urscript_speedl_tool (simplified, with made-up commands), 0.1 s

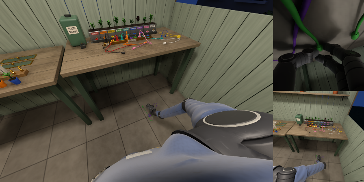R 191 1200 763, -19 58 79, -94 -33 1, 0, tips 0 -10 174, 15 18 178, -15 1 172. Base. Camera 1224, 0 75 66, 100 0 0

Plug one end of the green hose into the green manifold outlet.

speedl(in_tool([-0.029, 0.011, -0.027, 0.00, 0.00, 0.00]), a=5)
rq_move(255)
set_thumb([0.000, 0.000, 0.000])
set_index([0.000, 0.000, 0.000])
set_middle([0.000, -0.012, -0.007])
set_base([0.000, 0.000, 0.00])
